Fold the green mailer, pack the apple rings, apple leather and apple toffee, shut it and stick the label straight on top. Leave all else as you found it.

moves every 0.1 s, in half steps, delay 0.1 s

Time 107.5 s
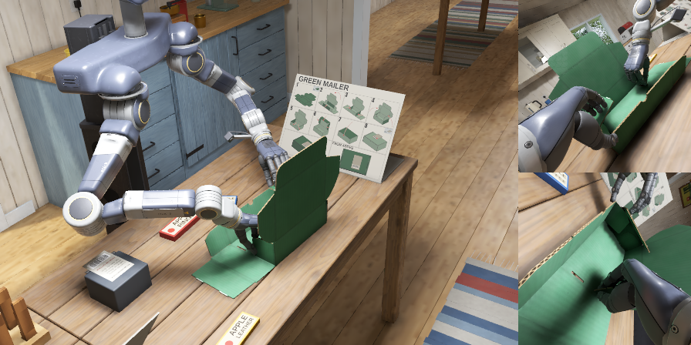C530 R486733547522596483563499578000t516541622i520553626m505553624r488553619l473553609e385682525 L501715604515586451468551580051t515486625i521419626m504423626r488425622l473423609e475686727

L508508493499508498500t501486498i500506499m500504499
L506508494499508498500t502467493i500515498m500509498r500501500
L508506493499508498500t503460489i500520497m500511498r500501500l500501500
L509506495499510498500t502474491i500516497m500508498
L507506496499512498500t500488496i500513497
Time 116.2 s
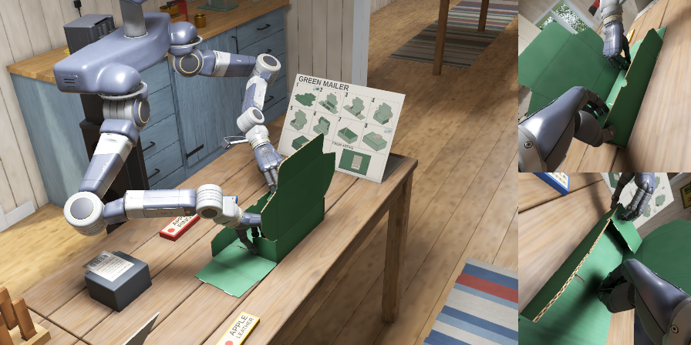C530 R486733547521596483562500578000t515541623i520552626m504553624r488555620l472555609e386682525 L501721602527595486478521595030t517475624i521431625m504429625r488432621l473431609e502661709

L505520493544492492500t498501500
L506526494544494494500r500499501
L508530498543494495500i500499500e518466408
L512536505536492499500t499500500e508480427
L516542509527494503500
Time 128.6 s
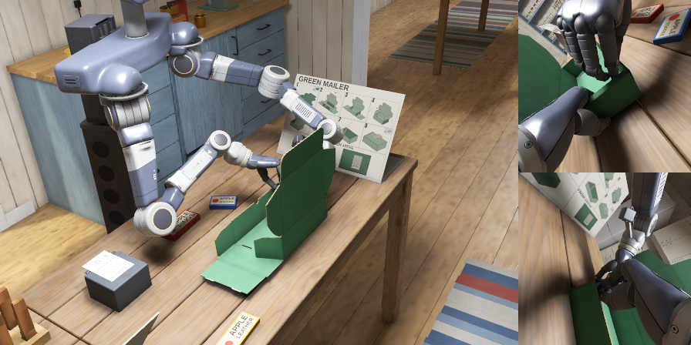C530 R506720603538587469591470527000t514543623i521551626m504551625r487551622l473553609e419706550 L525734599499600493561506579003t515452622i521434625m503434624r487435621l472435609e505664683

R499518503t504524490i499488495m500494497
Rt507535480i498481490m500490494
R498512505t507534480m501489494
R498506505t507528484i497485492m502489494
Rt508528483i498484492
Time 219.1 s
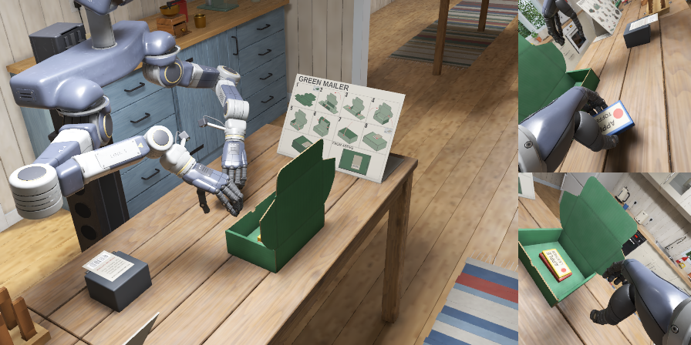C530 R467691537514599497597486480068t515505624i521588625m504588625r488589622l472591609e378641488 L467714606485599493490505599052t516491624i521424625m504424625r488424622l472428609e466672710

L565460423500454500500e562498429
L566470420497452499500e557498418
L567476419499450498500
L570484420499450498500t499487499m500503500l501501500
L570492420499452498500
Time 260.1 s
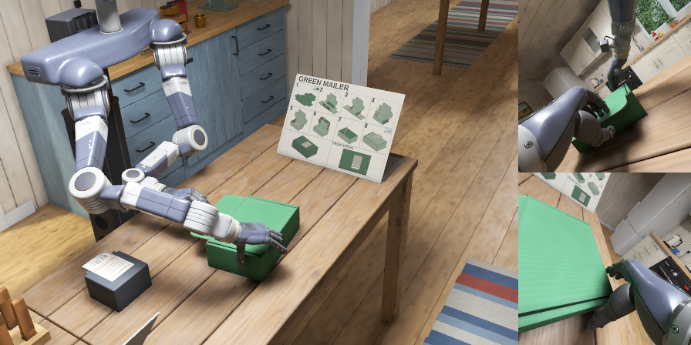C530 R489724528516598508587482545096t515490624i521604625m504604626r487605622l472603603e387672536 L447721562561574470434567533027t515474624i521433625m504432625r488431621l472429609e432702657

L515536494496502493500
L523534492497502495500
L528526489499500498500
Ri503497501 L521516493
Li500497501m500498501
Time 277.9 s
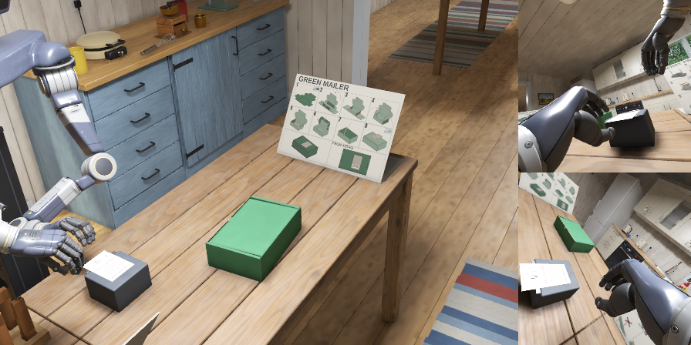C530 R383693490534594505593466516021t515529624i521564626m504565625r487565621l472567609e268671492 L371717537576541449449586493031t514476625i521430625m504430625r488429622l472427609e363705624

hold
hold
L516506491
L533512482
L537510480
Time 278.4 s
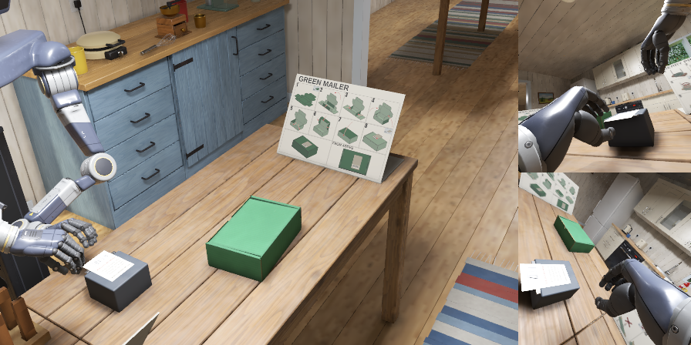C530 R383693490534594505593466516021t515529624i521564626m504565625r487565621l472567609e268671492 L374719535576541449449586493031t514476625i521430625m504430625r488429622l472427609e363705623

L532506483
L527502483
L524498485
L514498492
hold
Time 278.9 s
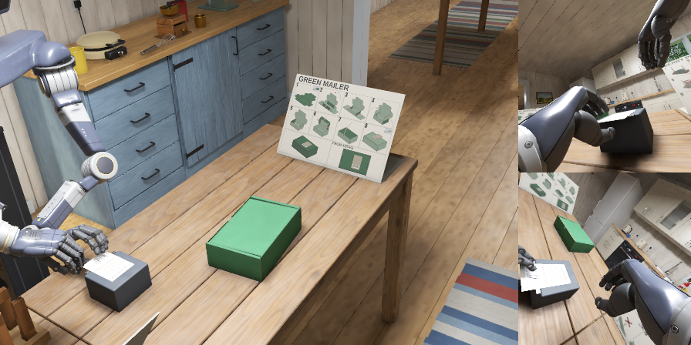C530 R383693490534594505593466516021t515529624i521564626m504565625r487565621l472567609e268671493 L381720530575541449449586493031t514476625i521430625m504430625r488429622l472427609e365704621

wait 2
Lt501493500i500505500m500506500r500505500l500505500
hold
Lt500494500i500505500m500506500r500505500l500505500
Lt500495500i500505500m500506500r500505500l500505500
Lt500495500i500505500m500506500r500505500l500505500
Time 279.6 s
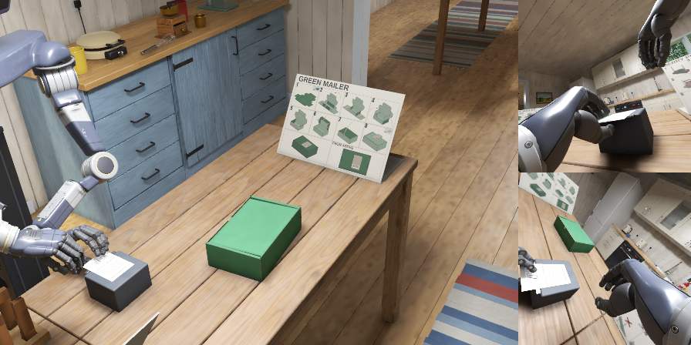C530 R383693490534594505593466516021t515529624i521564626m504565625r487565621l472567609e268671492 L381720530575541449449586493019t515469625i521435625m504436626r488435622l472433609e365704621

Lt500495500i500505500m500506500r500505500l500505500
Lt500495500i500505500m500506500r500505500l500505500
Lt500495500i500505500m500503500r500500499l500505500
Lt500498500i500505500m501501499r500500499l500505500
Lt500499499i500505500l500505500
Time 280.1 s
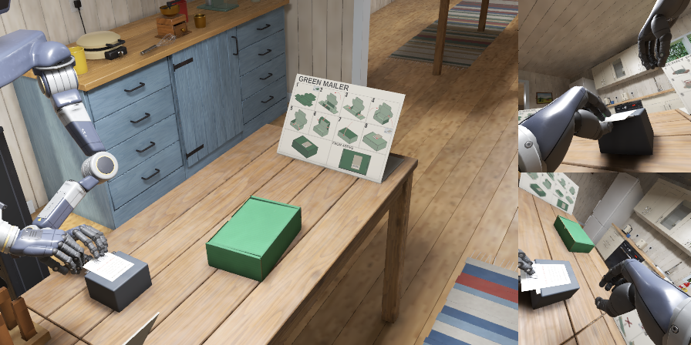C530 R383693490534594505593466516021t515529624i521564626m504565625r487565621l472567609e268671492 L381720530576541449449586493006t515464625i521443626m503442627r488439622l472441609e365704621

Li500506500l500505500
Lt500490498i499502499m500504499l500505500
Lt501484495i499504497m500505498
Lt502480493i499507495m500507497r500502500
Lm500508496r500503499
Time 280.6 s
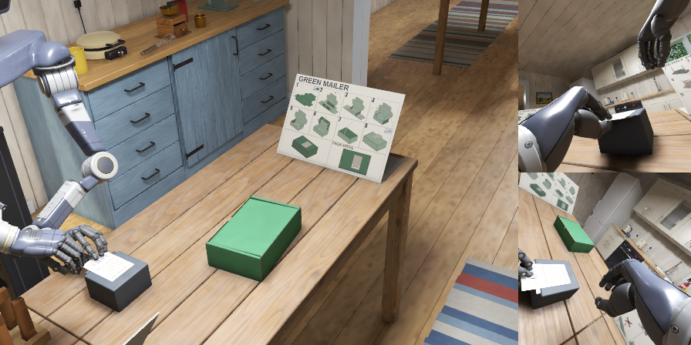C530 R383693490534594505593466516021t515529624i521564626m504565625r487565621l472567609e268671492 L381720530576541449449586493001t515460624i521448626m504441626r487438622l472448609e365704621

Lm500510497r500504499
Lt502484494i500505498
hold
Lm501509496r501504499
hold
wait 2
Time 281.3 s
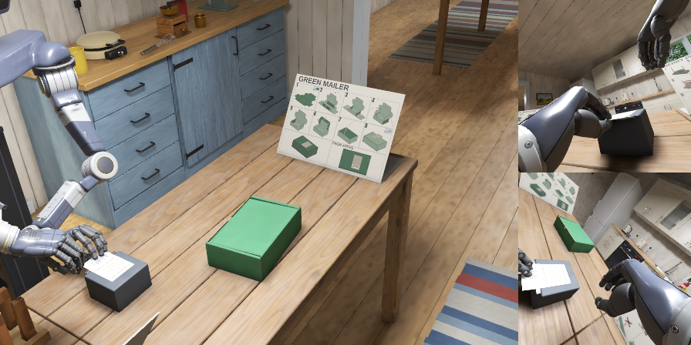C530 R383693490534594505593466516021t515529624i521564626m504565625r487565621l472567609e268671492 L381719530576540449450586493000t515460624i521449624m504442626r488439622l472448609e365704621

L501502502
hold
L501494502
L503484501i499503499
L503472501
L501462502
L499456503t501491497i500504499m500504498r499500500
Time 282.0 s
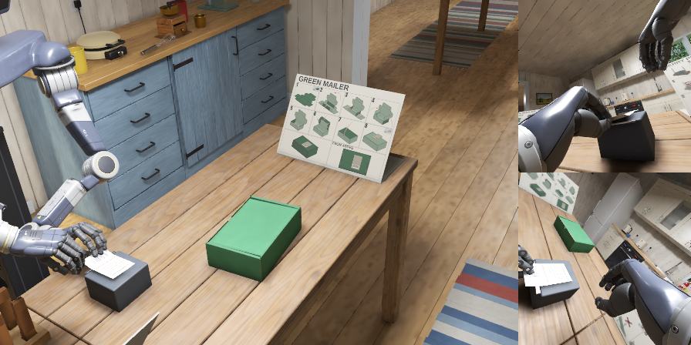C530 R383694490534594505593466516021t515529624i521564626m504565625r487565621l472567609e268671492 L382715530576541449449586493000t515457624i520447625m504446625r488442621l472448609e366703622

L499450503i500506498m500503499
L499446503
L497442504e517488493
L497440504
L499440503
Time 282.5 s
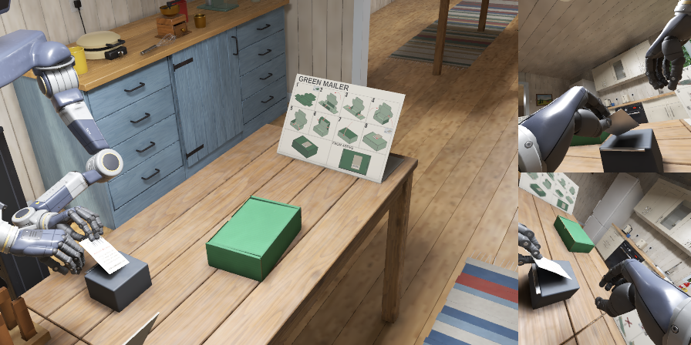C530 R383693490534594505593466516021t515529624i521564626m504565625r487565621l472567609e268671493 L382701530575541449449586493000t516458624i521447625m504446625r487441621l472448609e370701621

L499454503
L496478502
hold
L499500503
hold
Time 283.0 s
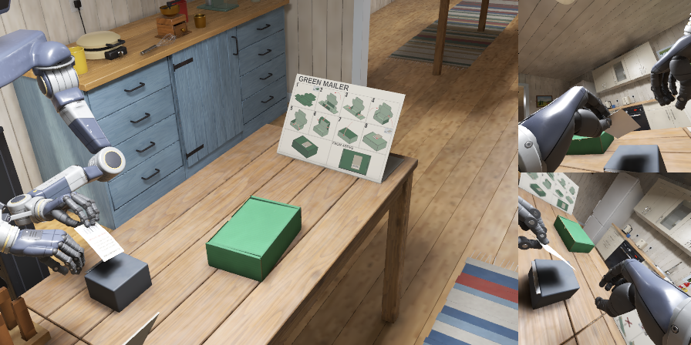C530 R383693490534594505593466516021t515529624i521564626m504565625r487565621l472567609e268671493 L381694530575541449449586493000t516458624i521447625m504446625r487441621l472448609e371700620

B503502501
B512506506
B525512512
B538518517
B546523521
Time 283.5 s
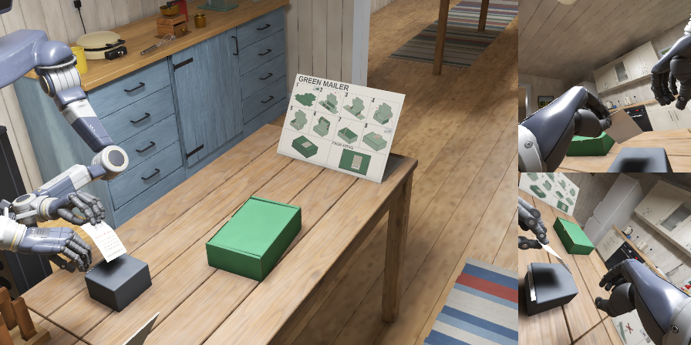C530 R393693492534594506592465518021t515529624i521564626m504565625r487565621l472567609e282671492 L390693532577540450450586492000t516458624i521447625m504446625r487441621l472448609e382700624

B551525524
B551525524
B546523522
B538520518
B529515513
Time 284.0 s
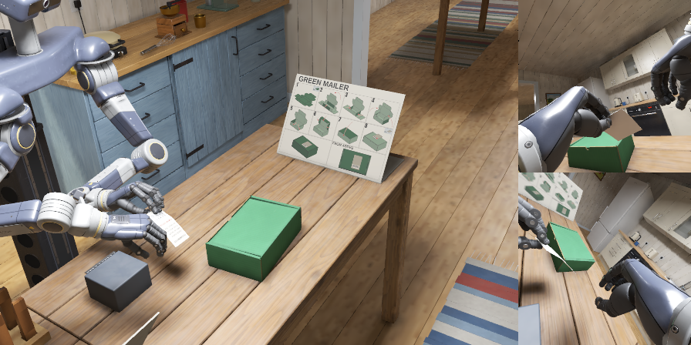C530 R434694504533594509591466526021t515529624i521564626m504565625r487565621l472567609e321671494 L428694543581541457450586487000t516458624i521447625m504446625r487441621l472448609e409700633

B517508508
hold
hold
hold
hold
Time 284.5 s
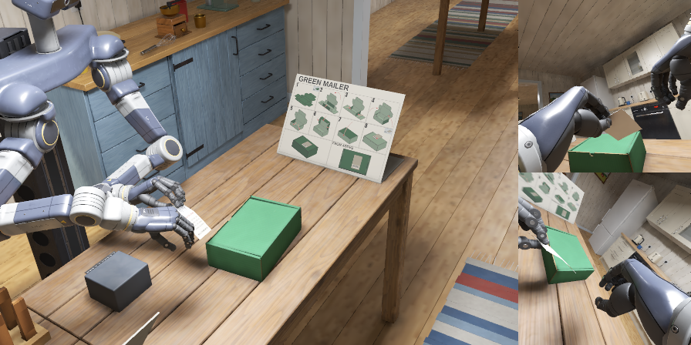C530 R441693507533594510590466527021t515529624i521564626m504565625r487565621l472567609e327671495 L434693546582540459451586487000t516458624i521447625m504446625r487441621l472448609e413700635

hold
hold
hold
hold
R534504529495492507500 L545502516500502500500
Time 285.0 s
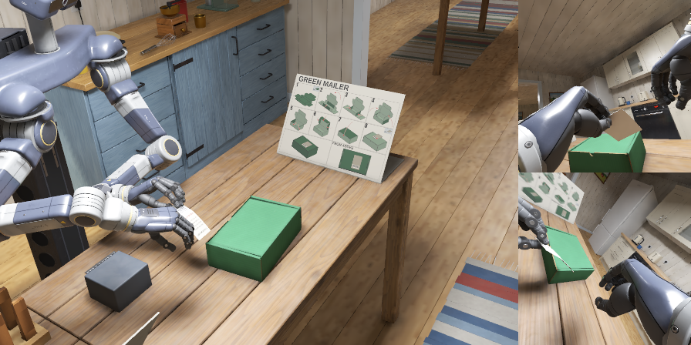C530 R442694507533594510590466527021t515529624i521564626m504565625r487565621l472567609e327671495 L435694546581541459450586486000t516458624i521447625m504446625r487441621l472448609e413700635

R573512558490484515500 L596504529501506502500
R593516572487482518500e627452464 L621508536501508502500t500491497
R590516571486482519500e631452480 L618508535501506502500e532494567
R583514568486482517500e632460498 L610504533501506502500e532486558
R581512567488482516500e631464514 L607502532501508502500t500489496i500507497e529484553
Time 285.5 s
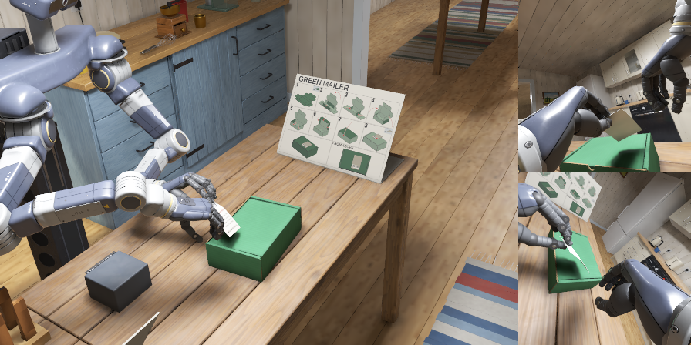C530 R462698522517598504589483543021t515529624i521564626m504565625r487565621l472567609e360660488 L462696553579543455448585490000t516458624i521447625m504446625r487441621l472448609e421700652

R582514566486482517500e633466529 L608506534501508502500t500491497i500506498e527482549
R579512564487482514500e623472541 L605506533
R548506542493488508500 L564502521500502500500t500489496i499507497
R513500516 L518498508500502500500t500488495i499508497m500504498
R496496502 L496496500t500489496i499507497
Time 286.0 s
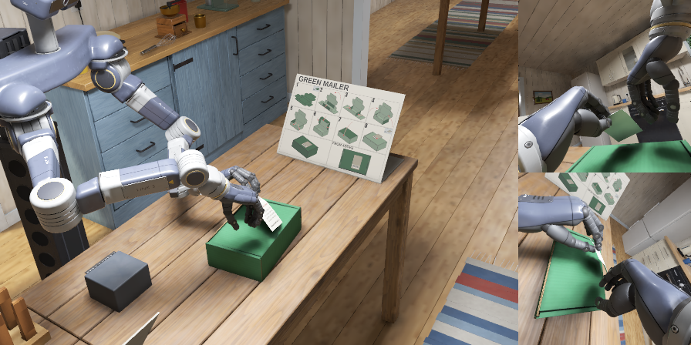C530 R480701535504600497583499556021t515529624i521564626m504565625r487565621l472567609e384654495 L486698559576544452447585493000t515457624i521447625m504446625r487441621l472448609e426696661

Lt500492497i500506498m500503498
hold
hold
R501500502
R501500502 L499500503
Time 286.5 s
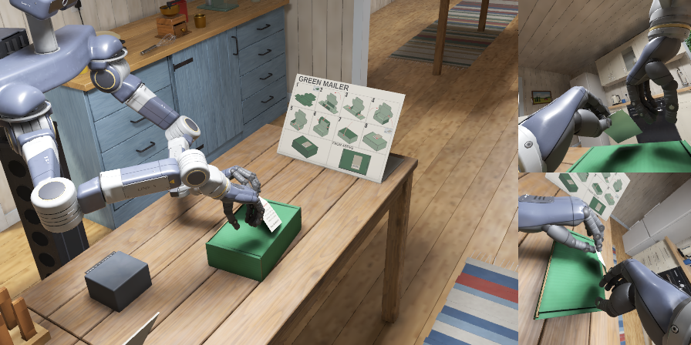C530 R480701535505600497583498556021t515529624i521564626m504565625r487565621l472567609e384654494 L485697559576544452447585493000t515458624i522447625m504446625r487441621l472448609e426696661

hold
hold
hold
L495514503
L490530503
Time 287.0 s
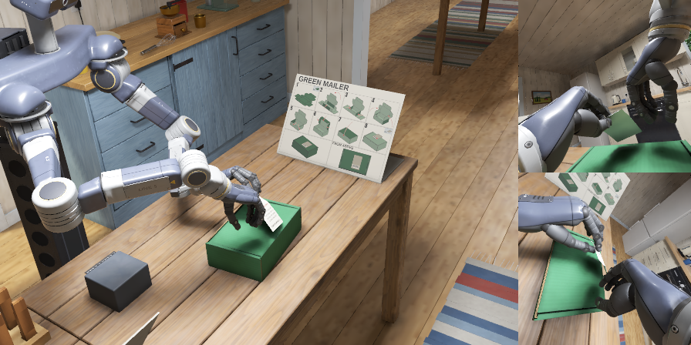C530 R480701535505600497583498556021t515529624i521564626m504565625r487565621l472567609e384654495 L485698559576544452447585493000t515458624i522447625m504446625r487441621l472448609e426696661

L485534506
R500500504 L480530509
R510508518 L481528511
R521516530 L479528512501500502500
R527520536 L482524512503500505500
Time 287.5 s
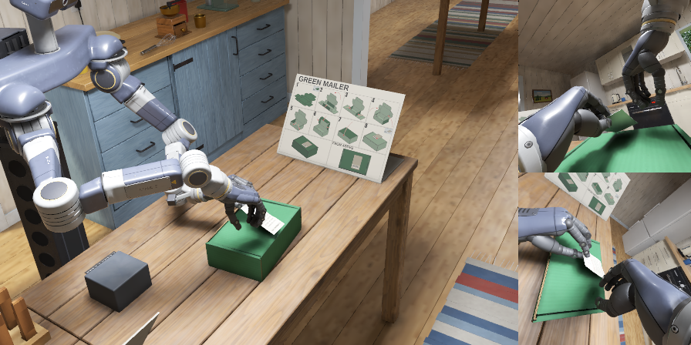C530 R482702537505600497583498556021t515529624i521564626m504565625r487565621l472567609e387655496 L481707561576544452447585494000t515458624i522447625m504446625r487441621l472448609e422700662

R528522537 L483520511504500507500
R528520537 L482518510504500507500
R526518534 L483516507503500505500
R514512522 L489510506502500504500
Re507494505
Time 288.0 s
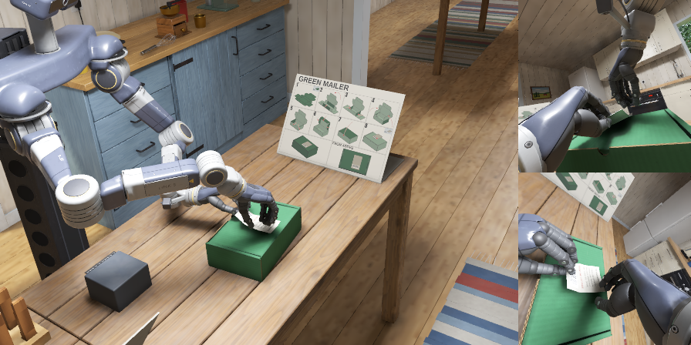C530 R489708545504600497583498556021t515529624i521564626m504565625r487565621l472567609e394657502 L477712563573549453443582496000t515458624i522447625m504446625r487441621l472448609e419702664

Lm500502499
hold
hold
hold
R496496502
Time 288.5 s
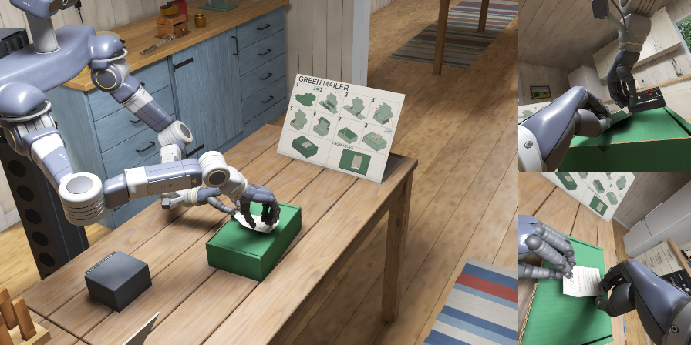C530 R490709546505600497583498556021t515529624i521564626m504565625r487565621l472567609e395656502 L477713563573550453442581496000t515458624i522447625m504445625r487441621l472448609e419702664

hold
hold
hold
L498498501500502500500
L498498501500504500500
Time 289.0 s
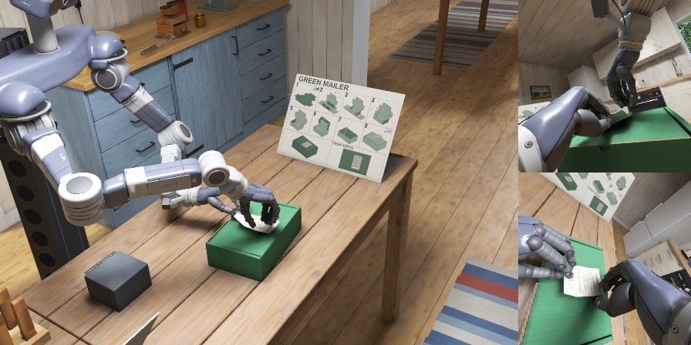C530 R489708546505600497583498556021t515529624i521564626m504565625r487565621l472567609e395656502 L477713563573550453442581496000t515458624i522447625m504445625r487441621l472448609e419702665

L498498501500506500500
L498498501500506500500
L498498501500504500500
L498498501500504500500
hold
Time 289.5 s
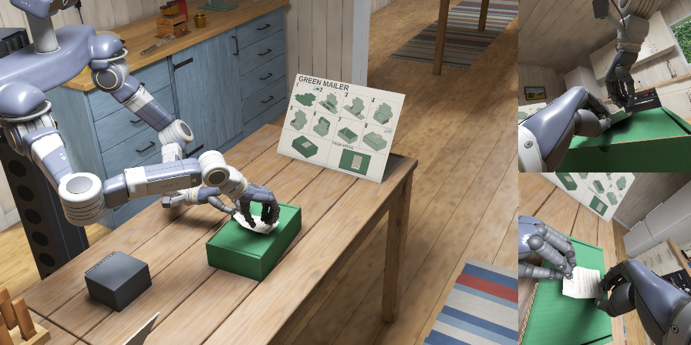C530 R489708546505600497583498556021t515529624i521564626m504565625r487565621l472567609e395656502 L476713563571550450442581499000t515458624i522447625m504445625r487441621l472448609e419701667

hold
L498500501
hold
hold
hold
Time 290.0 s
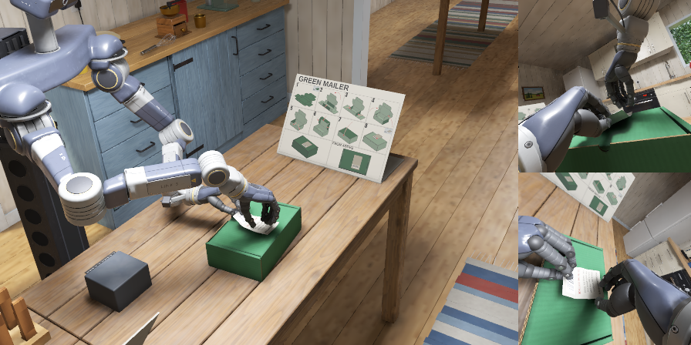C530 R489708546505600497583498556021t515529624i521564626m504565625r487565621l472567609e395656502 L477713563570550450442581500000t515458624i522447625m504445625r487441621l472448609e419701667

L498498501
hold
hold
hold
R503506514 L496498502
R508516527
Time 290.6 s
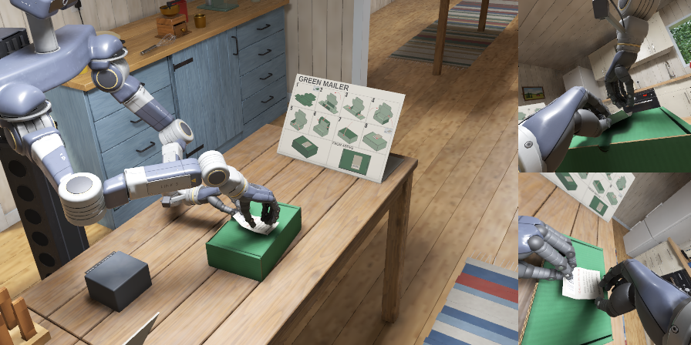C530 R489708546505600497583498556021t515529624i521564626m504565625r487565621l472567609e395657503 L476713563570550450442581500000t515458624i522447625m504445625r487441621l472448609e419701667

R511520533
R510518526
R505518518
R501518511 L498498501
R500516504
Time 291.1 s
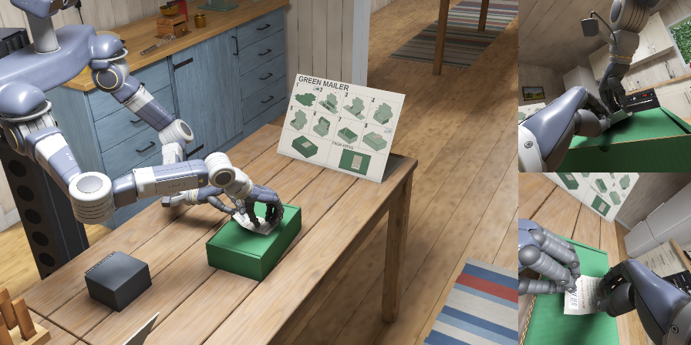C530 R492714553505600497583498556021t515529624i521564626m504565625r487565621l472567609e399659506 L476713563570550450442581500000t515458624i522447625m504445625r487441621l472448609e419701667

R498514501
R498508501
R498506501
hold
Rt500499500
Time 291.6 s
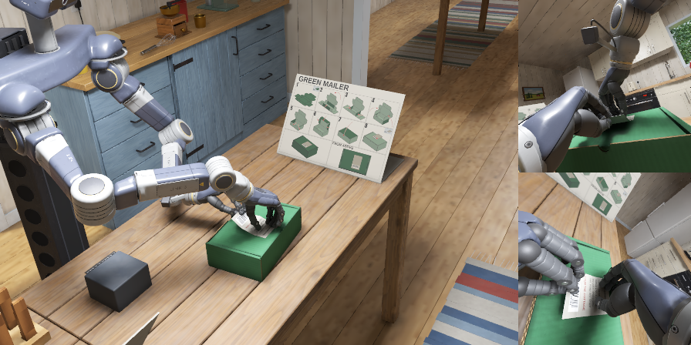C530 R492716553505600497583498556020t515529624i521564626m504565625r487565621l472567609e399660507 L476712563570550450442581500000t515458624i522448625m504444625r487441621l472448609e419701667

Ri500501500 Lt501494498i499503499m500503499
Lt500498499i500501499m500501499
Lt500501500i500499500m500499500r500499500l500499500
Ri500502500 Lt500502500i500498500m500498500r500497500l500497500
Lt500503500i500496500m500496500r500496500l500496500
